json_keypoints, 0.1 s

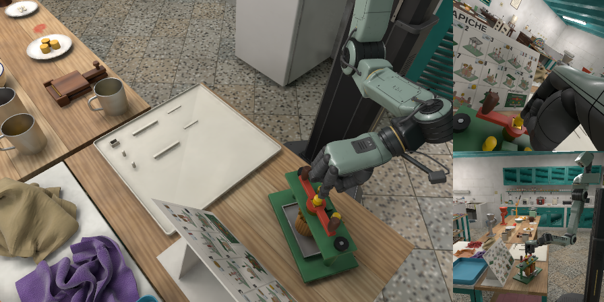R 496 322 205, 33 -8 -94, 81 -49 32, 0, tips 27 53 96, 23 58 149, 8 53 90, -13 48 80. Base. Camera 885 490 823, -36 -50 -79, -81 58 0
{"arm": {"points": [456.5, 332.0, 318.4, 487.4, 326.7, 202.2, 503.6, 317.0, 208.6], "thumb": [26.8, 53.0, 96.5], "index": [23.1, 57.8, 149.1], "middle": [7.8, 52.7, 90.0], "ring": [-13.2, 48.2, 79.9]}, "base": [0.0, 0.0, 0.000]}

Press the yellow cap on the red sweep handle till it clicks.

{"arm": {"points": [454.1, 332.3, 309.9, 485.1, 326.9, 193.7, 501.3, 317.2, 200.1], "thumb": [26.8, 53.4, 96.6], "index": [22.5, 57.3, 148.9], "middle": [7.8, 52.7, 89.9], "ring": [-13.3, 48.2, 80.2]}, "base": [0.1, 0.0, 0.000]}
